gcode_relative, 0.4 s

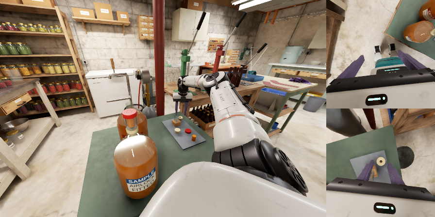R 367 -764 73, 5 -8 -100, -85 -52 0, 53. L 301 52 422, 0 0 -100, 0 -100 0, 128. Base. Head -59 28. Camera 116 -79 496, 45 -76 -47, -86 -51 0

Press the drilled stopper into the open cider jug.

T1 G91 G1 X0.0 Y-1.4 Z-5.6 A0.0 B0.1 C-0.1 S53.0
